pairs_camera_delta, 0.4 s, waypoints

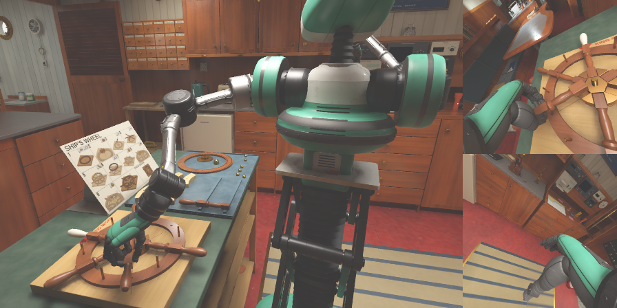R 551 -388 1313, 1 94 34, 43 -31 85, 96, tips 15 -12 123, 21 106 124, 4 106 125, -13 107 122, -28 104 102. L -249 252 663, -1 94 34, 96 -9 27, 14, tips 14 -33 124, 23 -62 125, 6 -63 125, -10 -43 55, -22 -41 51. Base. Camera 558, -2 -94 -34

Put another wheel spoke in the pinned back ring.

R: position x=+0 y=+0 z=+1 | L: position x=-2 y=+10 z=+4 rotation rx=-0.5 ry=+0.0 rz=+0.2 grip=-14 thumb thumb_x=+2 thumb_y=-17 thumb_z=-6 index index_x=-1 index_y=+10 index_z=-3 middle middle_x=+0 middle_y=+9 middle_z=-3 ring ring_x=+0 ring_y=+0 ring_z=+0 little little_x=+1 little_y=+0 little_z=+1
